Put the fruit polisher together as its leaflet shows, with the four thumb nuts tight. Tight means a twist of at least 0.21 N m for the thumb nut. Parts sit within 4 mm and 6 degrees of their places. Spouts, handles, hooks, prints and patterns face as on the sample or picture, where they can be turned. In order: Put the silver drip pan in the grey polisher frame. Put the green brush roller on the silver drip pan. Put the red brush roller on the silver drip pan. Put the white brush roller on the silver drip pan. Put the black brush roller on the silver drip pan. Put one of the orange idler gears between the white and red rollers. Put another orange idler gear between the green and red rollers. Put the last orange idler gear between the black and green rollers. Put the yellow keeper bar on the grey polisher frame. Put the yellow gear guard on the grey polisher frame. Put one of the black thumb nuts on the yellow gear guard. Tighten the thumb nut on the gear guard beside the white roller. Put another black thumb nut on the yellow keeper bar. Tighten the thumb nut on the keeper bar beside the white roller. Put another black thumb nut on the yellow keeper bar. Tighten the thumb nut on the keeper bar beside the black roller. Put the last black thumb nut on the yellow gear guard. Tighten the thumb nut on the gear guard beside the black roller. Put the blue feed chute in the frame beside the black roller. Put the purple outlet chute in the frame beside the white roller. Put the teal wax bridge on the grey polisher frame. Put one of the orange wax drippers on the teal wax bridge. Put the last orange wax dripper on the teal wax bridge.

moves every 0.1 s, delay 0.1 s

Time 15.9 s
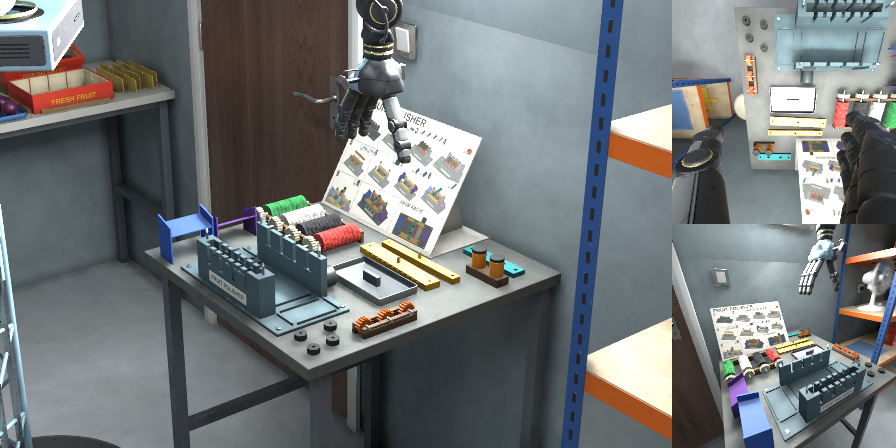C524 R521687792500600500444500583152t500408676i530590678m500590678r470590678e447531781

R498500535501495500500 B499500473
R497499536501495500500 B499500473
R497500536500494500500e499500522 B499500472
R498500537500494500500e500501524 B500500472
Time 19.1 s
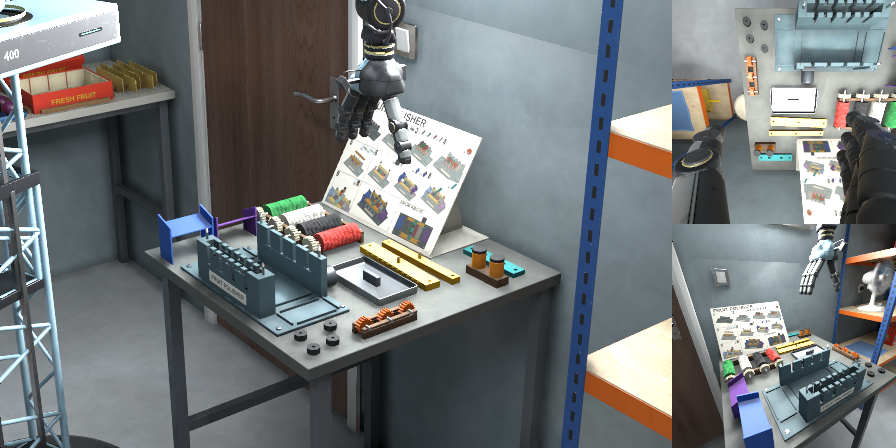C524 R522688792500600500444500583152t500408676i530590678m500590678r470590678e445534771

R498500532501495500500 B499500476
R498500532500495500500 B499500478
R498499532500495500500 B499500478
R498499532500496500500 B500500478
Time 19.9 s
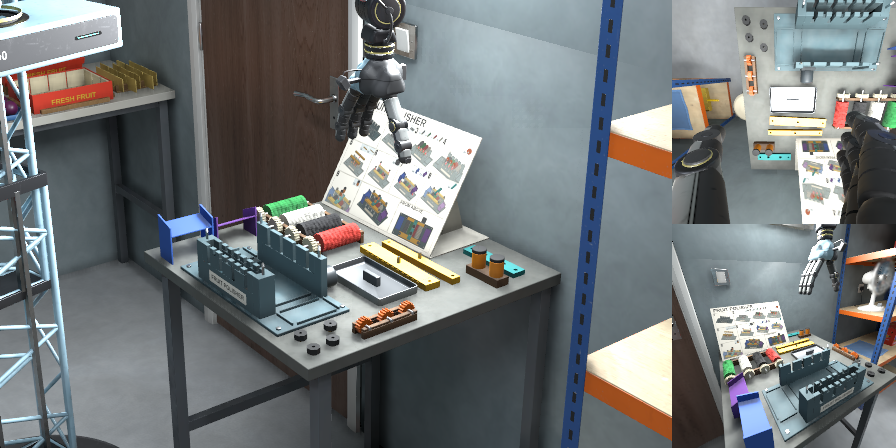C524 R522687792500600500444500583152t500408676i530590678m500590678r470590678e445535770

R498500528500496500500 B500500480
R498500527500496500500 B500500480
R499499527500496500500 B500500481
R498499528500496499500 B500500481
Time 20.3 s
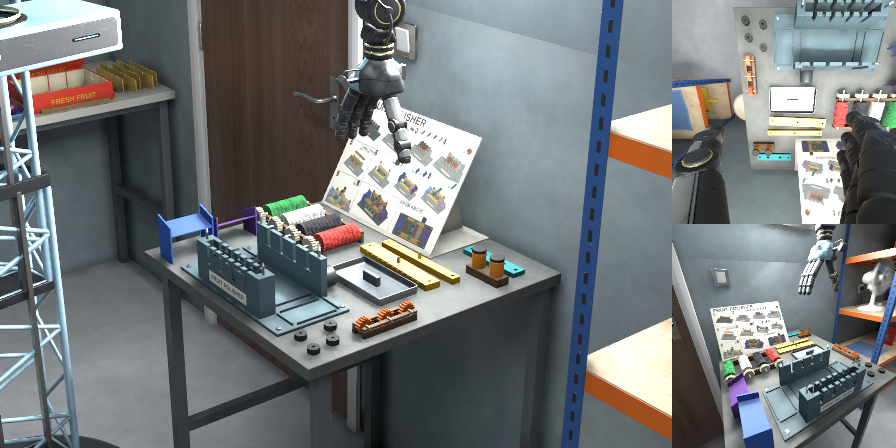C524 R521688793500600500444500583152t500408676i530590678m500590678r470590678e444536770

R498499527500496499500 B500500482
R498500525501496500500 B499500482
R499500525501496500500 B499500483
R499500524500496500500 B500500483
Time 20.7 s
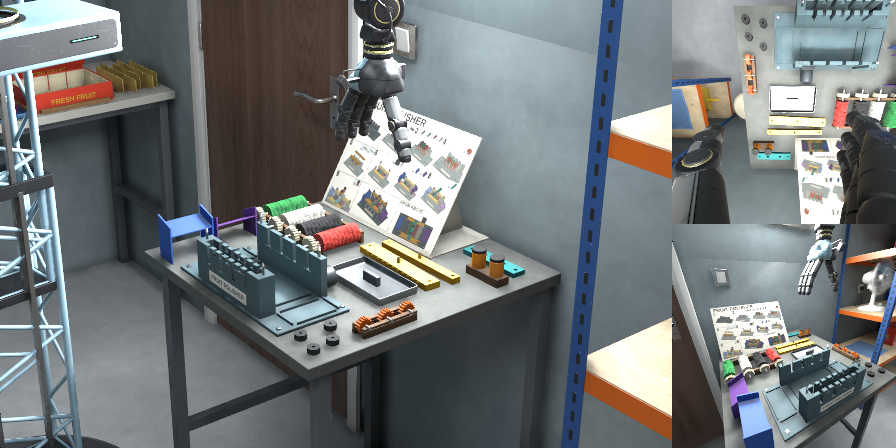C524 R521687794500600500444500583152t500408676i530590678m500590678r470590678e444536769

R498499524500496500500 B500500484
R498500522500497500500 B500500484
R498500522500497500500 B500500485
R498500522500497500500 B500500486
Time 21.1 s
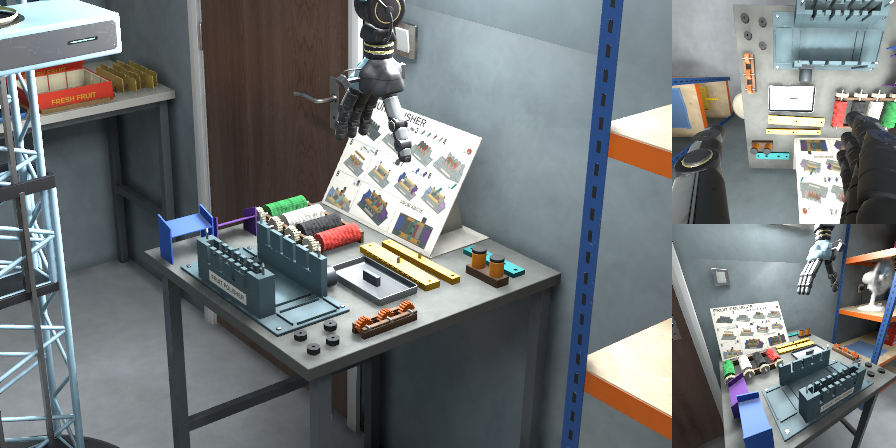C524 R521688794500600500443500582152t500408676i530590678m500590678r470590678e444537768

R499500521500497500500 B499500486
R499500519500497500500 B499500486
R498499519500497500500 B500500487
R498499519500497500500 B500500488
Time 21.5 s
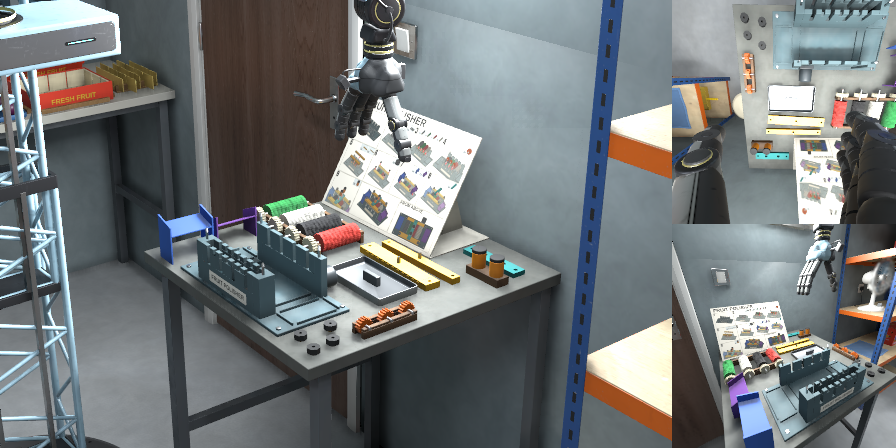C524 R521688795500600500443500582152t500408676i530590678m500590678r470590678e443538768

R499500518500497500500 B500500488
R499500517 B500500489
R499500516500498500500 B500500490
R499500515500498500500e500500511 B500500490
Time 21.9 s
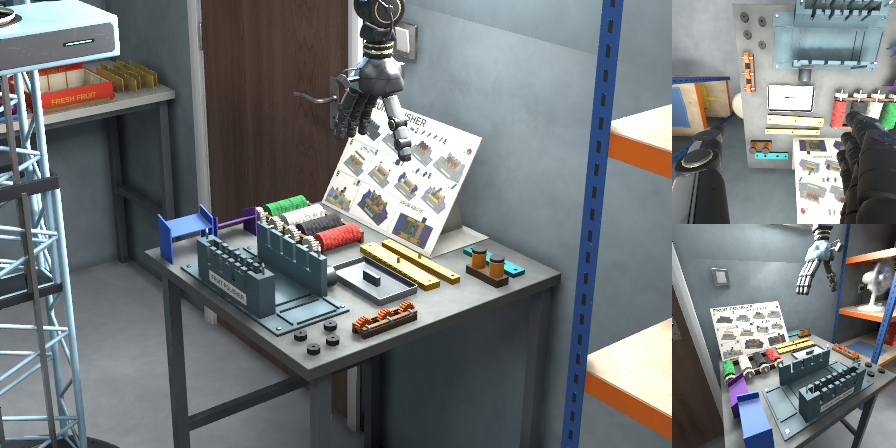C524 R521688795500600500442500582152t500408676i530590678m500590678r470590678e443538768

R498500515500498500500e500500510 B500500490
R498499514500498500500e500499509 B500500491
R499499512500498500500e500500507 B500500492
R499500511500498500500e500500506 B500500493
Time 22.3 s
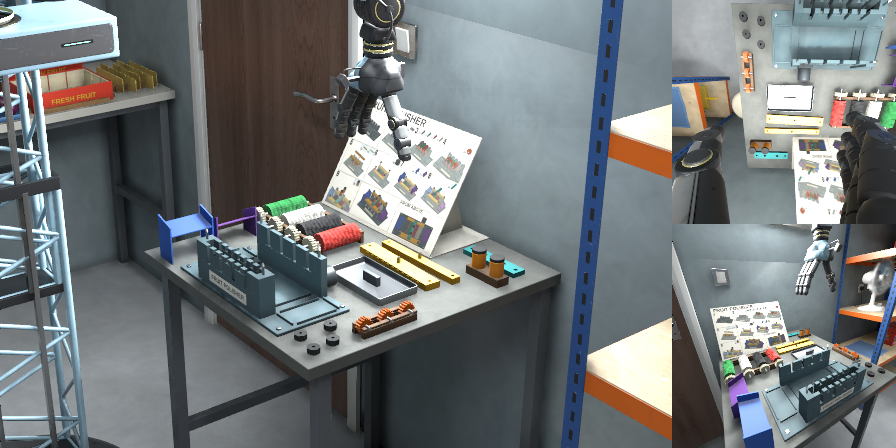C524 R521688796500600500442500582152t500408676i530590678m500590678r470590678e443538769

R499500512500498500500e500501506 B500500493
R499500511e500500506 B499500494
R499500509500499500500e500500505 B499500494
R498500508501499500500e500500504 B500500495
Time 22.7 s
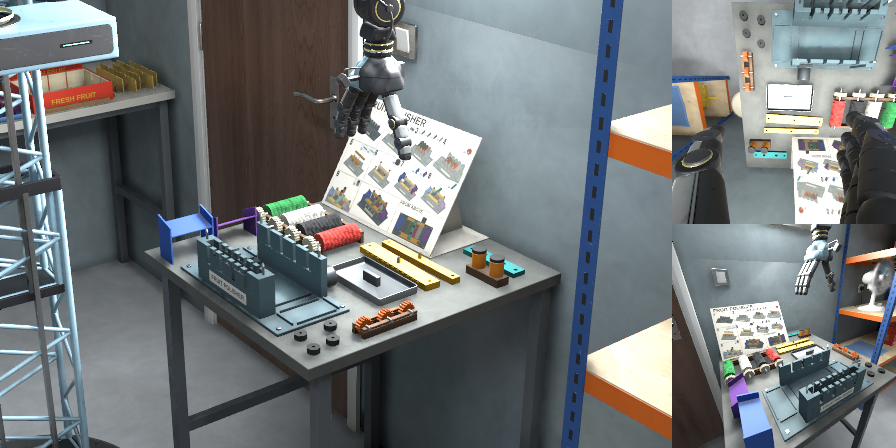C524 R521687797500600500442500581152t500408676i530590678m500590678r470590678e443539769

R499500508501498500500e500500504 B500500496
R500499507e500500504 B500500497
R499499506e500500503 B500500497
R499499505e500500502 B500500497
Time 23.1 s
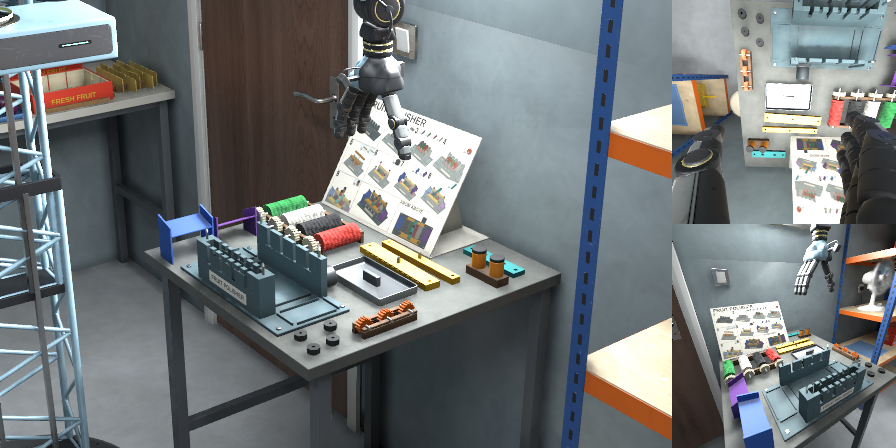C524 R521688798500600500441500581152t500408676i530590678m500590678r470590678e443539769

R499500503500499500500e500500502
R499500504e500501502
R498500508e500501504
R499499511500499500500e500500506 B501500500
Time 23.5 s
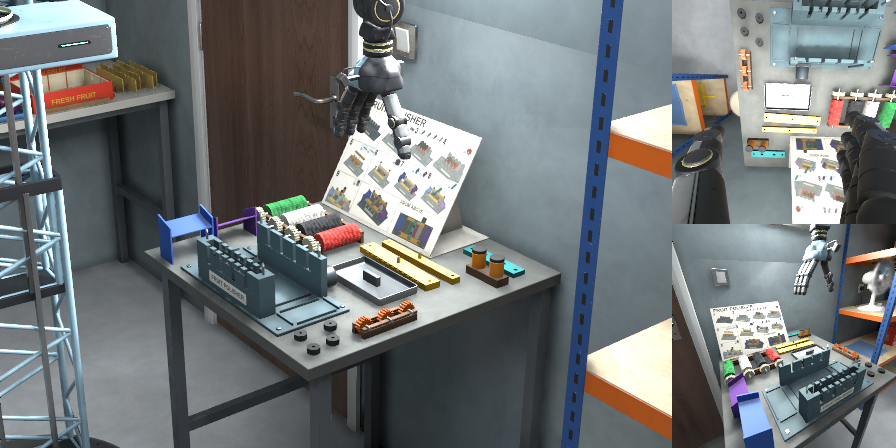C524 R521688799500600500441500581152t500408676i530590678m500590678r470590678e443539770

R498499510e500499506 B502500500
R498500505500499500500e500500503 B503500500
R498501502e500500501 B504500500
R497500503e499499502 B505500500
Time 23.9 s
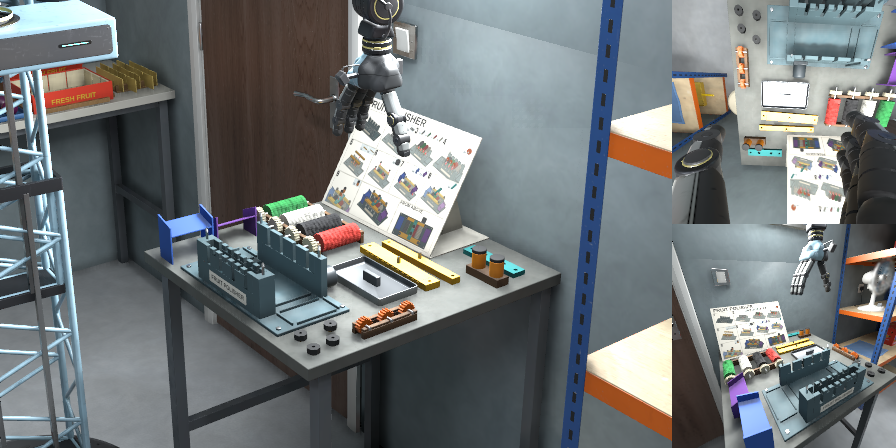C524 R521687802500600500440500580152t500408676i530590678m500590678r470590678e443539771

R496499505e499498503 B506500500
R496499506e499498503 B507500500
R496499507e499498504 B508500500
R495500507e499498505 B508500500
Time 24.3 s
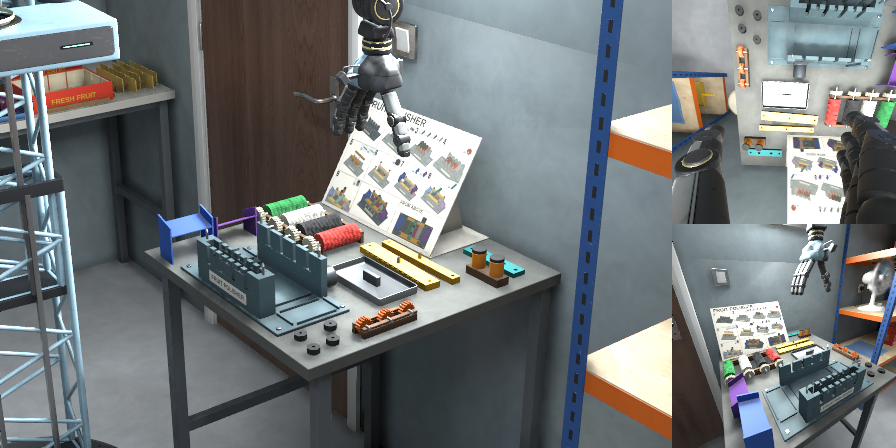C524 R521687802500600500440500580152t500408676i530590678m500590678r470590678e444538770

R494500508e499498505 B509500500
R494499509e499498505 B511500500
R494500509e498497506 B512500500
R494500509e498497506 B513500500
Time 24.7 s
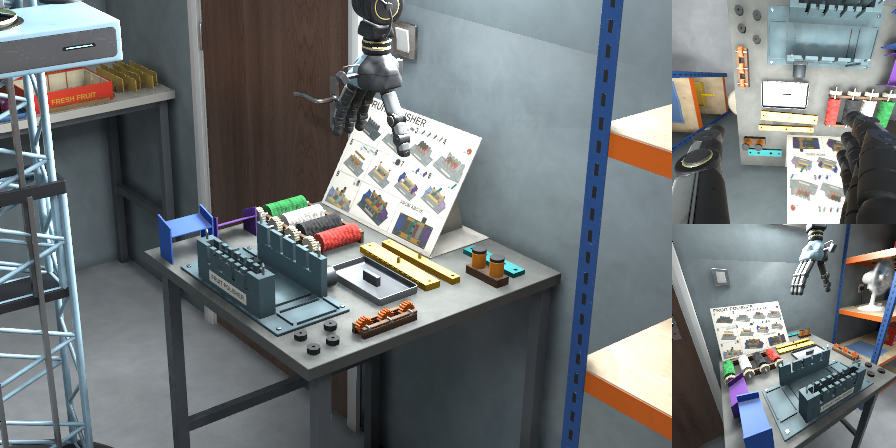C524 R521687802500600500440500580152t500408676i530590678m500590678r470590678e445537769

R493500511e498497507 B513500499
R492499512e498497507 B514500500
R492499512e498497508 B514500500
R491499512e498497508 B515500500
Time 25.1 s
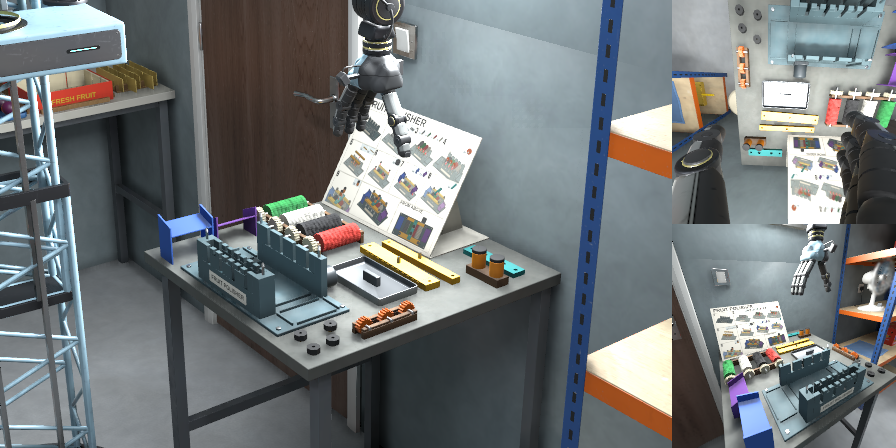C524 R521688801500600500440500580152t500408676i530590678m500590678r470590678e447536767

R491500513e498497508 B516500499
R491500513e498497508 B517500500
R491500514e497497509 B517500500
R491500514e497497509 B517500500
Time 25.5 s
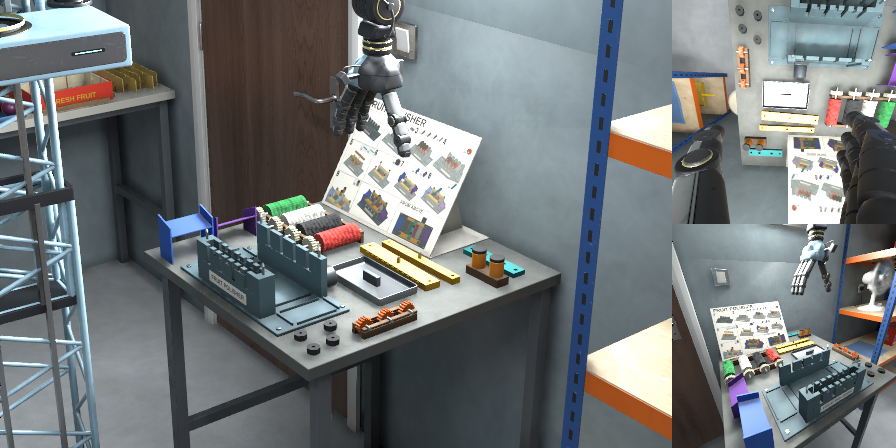C524 R521687801500600500440500580152t500408676i530590678m500590678r470590678e450535765

R490500515e497497509 B518500499
R490499515e497496510 B518500500
R490499514e497497510 B518500500
R490499514e497497509 B518500500
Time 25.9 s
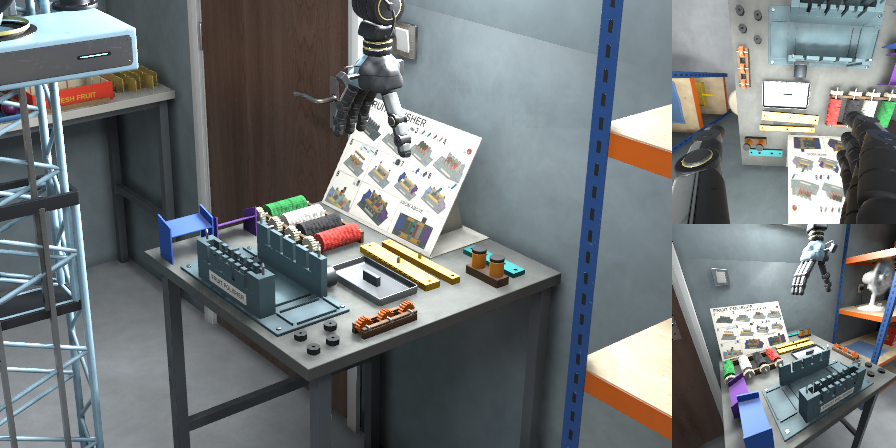C524 R521688801500600500440500580152t500408676i530590678m500590678r470590678e453533763

R490499515e497497510 B519500500
R490500515e497497510 B519500500
R490500515e497498510 B519500499
R490500514e497498509 B518500499
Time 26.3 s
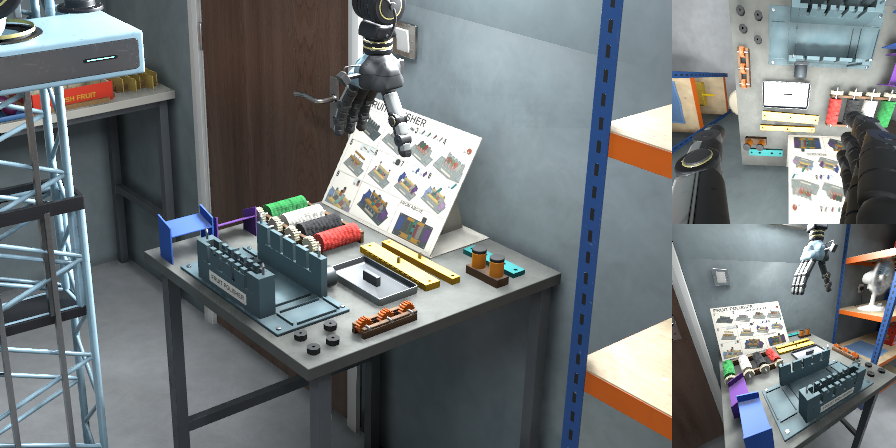C524 R521687801500600500440500580152t500408676i530590678m500590678r470590678e455532761

R490499515e496498510 B518500500
R490500515e497498510 B518500500
R490500515e497498510 B518500500
R491500514e497498510 B518500500
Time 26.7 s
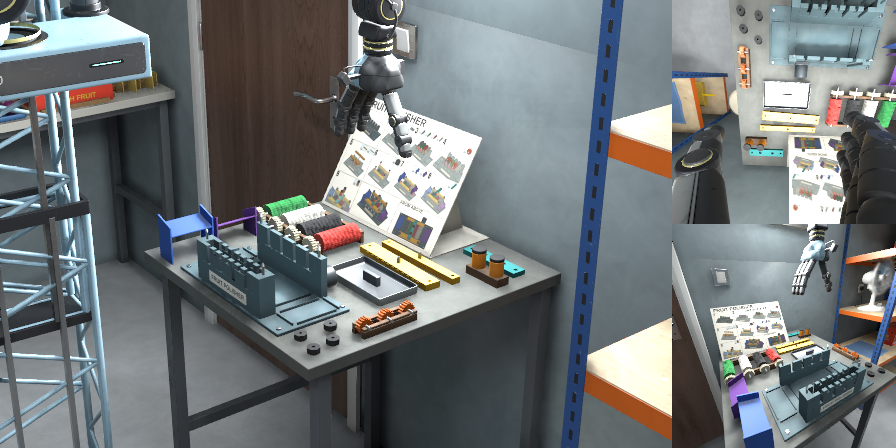C524 R521688801500600500440500580152t500408676i530590678m500590678r470590678e458531759

R491500514e497499509 B517500500
R491499513e496498509 B516500500
R491499513e496498509 B516500499
R491499513e497498508 B516500500
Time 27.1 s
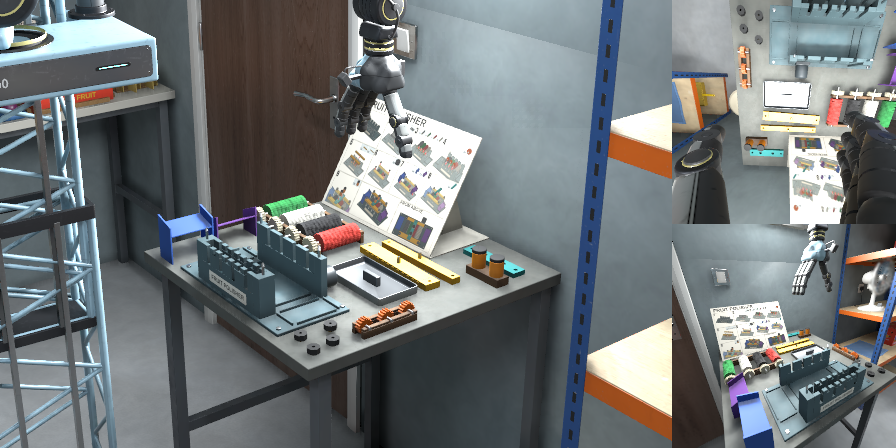C524 R521688800500600500440500580152t500408676i530590678m500590678r470590678e460530757

R492499512e497499508 B515500500
R493500511e497499507 B514500500
R492500512e497499507 B513500499
R493499511e498499507 B512500500
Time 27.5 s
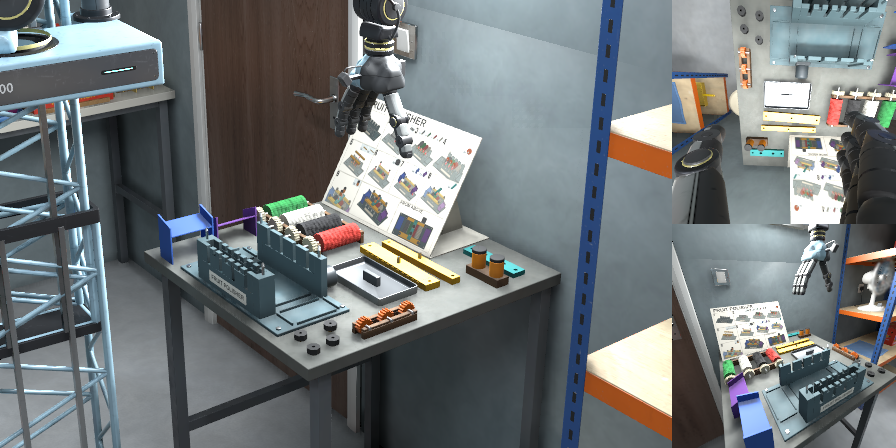C524 R521688800500600500440499580152t500408676i530590678m500590678r470590678e462530755

R494499509e498499507 B512500500
R494500508e498499506 B511500500
R494500508e498500505 B510500500
R495500507e498500505 B509500500
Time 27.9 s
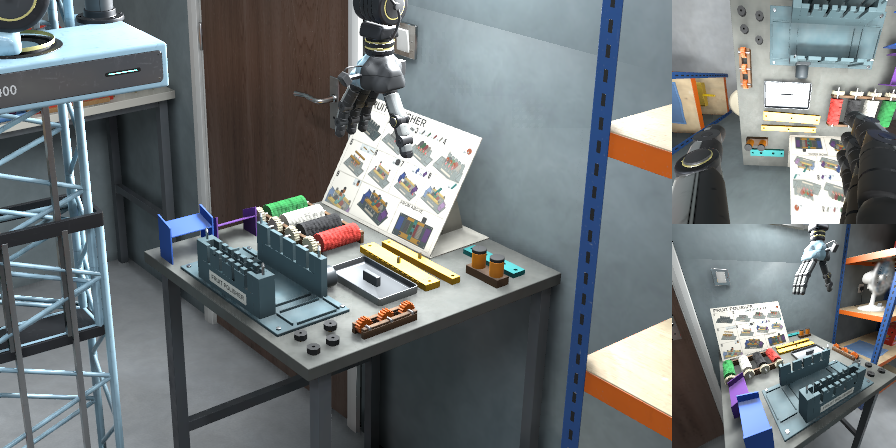C524 R522687800500600500440499580152t500408676i530590678m500590678r470590678e464529753

R495499507e498500505 B508500500
R497499505e498499504 B507500500
R497500505e499500503 B506500500
R497500504e499500502 B505500500
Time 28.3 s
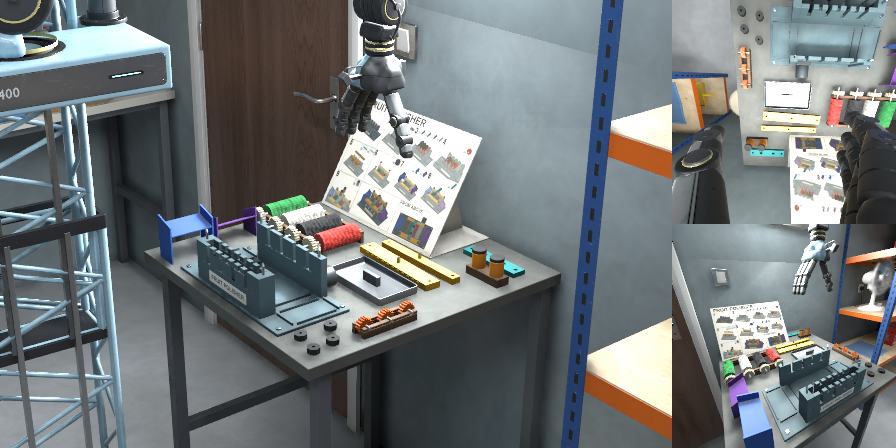C524 R522687800499600500440499580152t500408676i530590678m500590678r470590678e465529753

R497500503e499500502 B504500500
R498499502e499500502 B503500500
R499499502e500500501
R499500502e500500501
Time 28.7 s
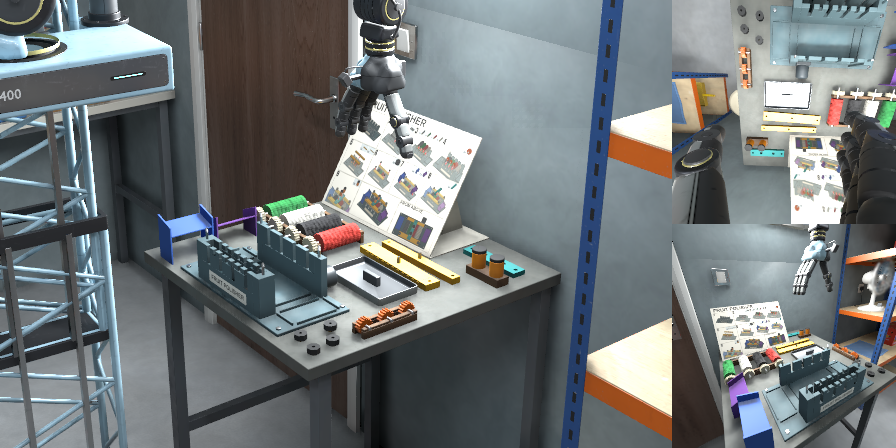C524 R522687800499600500440499580152t500408676i530590678m500590678r470590678e466529752

R497500505e499500503
R497500505e499500503 B500500501
Re499500502 B501500503
B501500504
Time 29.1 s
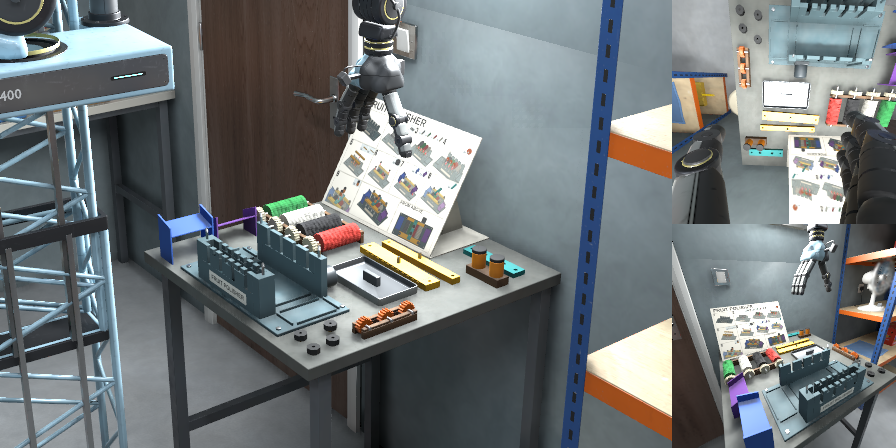C524 R521688801500600500440499580152t500408676i530590678m500590678r470590678e465529753

R501500498 B501500505
R501499496500501499500 B500500506
R501499495 B500500508
R501499494500501500500 B501500509
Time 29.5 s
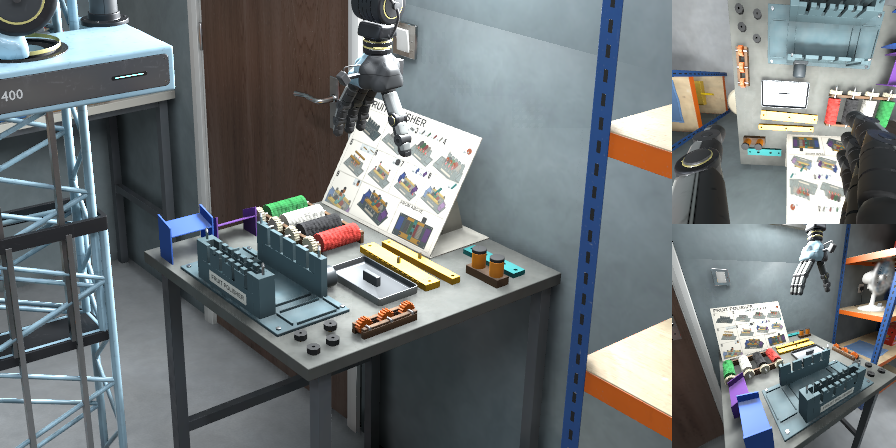C524 R521688802500600500440500580152t500408676i530590678m500590678r470590678e465529754

R502500493 B501500509
R504500491500502500500 B501500510
R504500490 B501500511
R503499490499502500500 B502500513
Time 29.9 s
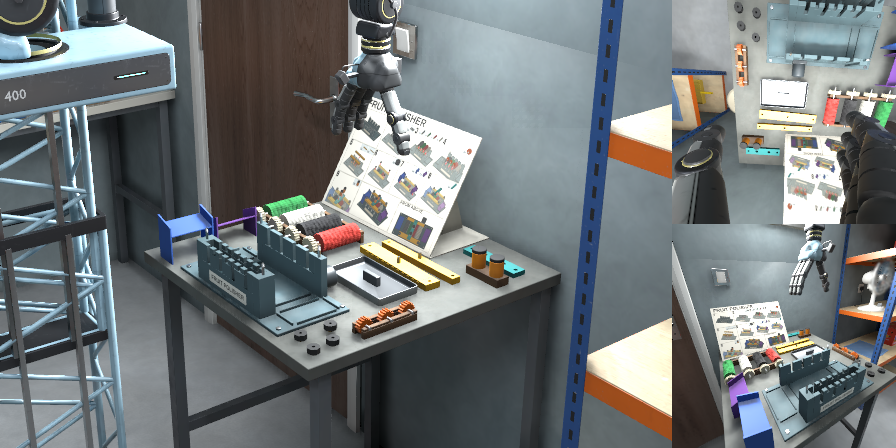C524 R520688803500600500439500579152t500408676i530590678m500590678r470590678e465529755

R504500488499502500500 B502500514
R506500487500503500500 B501500514
R506500485500503500500 B501500515
R506499484500503500500 B501500516
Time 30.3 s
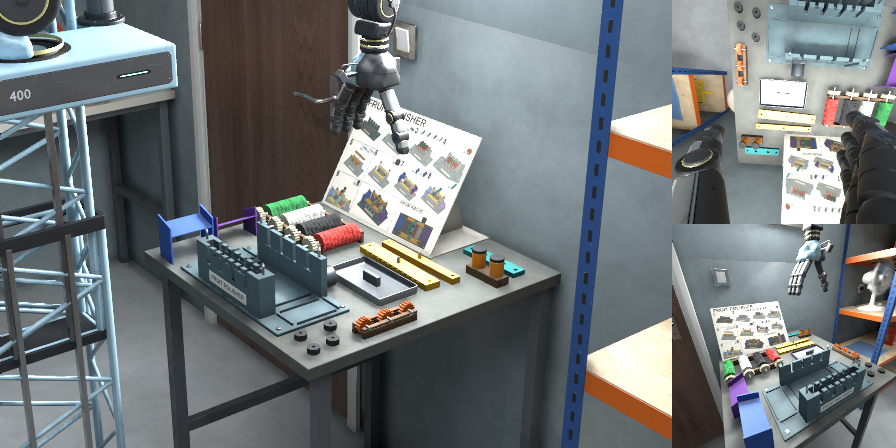C524 R519688805500600500438500579152t500408676i530590678m500590678r470590678e465529756

R505500484500503500500 B502500517
R507500483500503500500 B502500518
R507500482500503500500 B502500519
R507499481500504500500 B502500520
